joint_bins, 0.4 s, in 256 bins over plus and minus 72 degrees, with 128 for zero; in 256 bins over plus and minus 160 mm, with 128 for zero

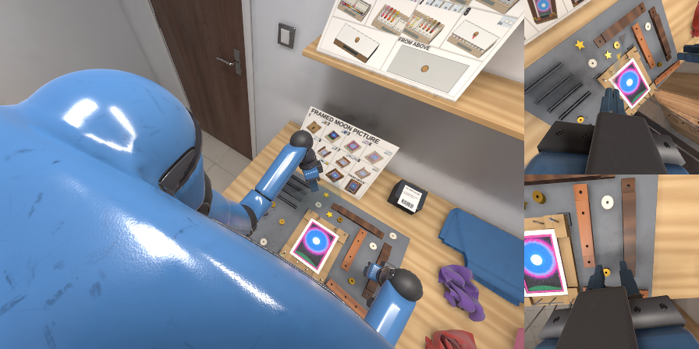R joints -3 -15 114 1 -86 -10, 397 -197 124, 24 3 -97, 22 -98 3, 30. L joints 4 10 101 29 -110 -34, 489 143 214, 1 -46 -89, -64 -68 35, 1. Torso joints 802. Base. Camera 80 46 932, 38 35 -86, 68 -74 0

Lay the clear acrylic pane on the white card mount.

128 128 128 128 128 128 81 128 111 135 146 141 159 0 128 128 128 128
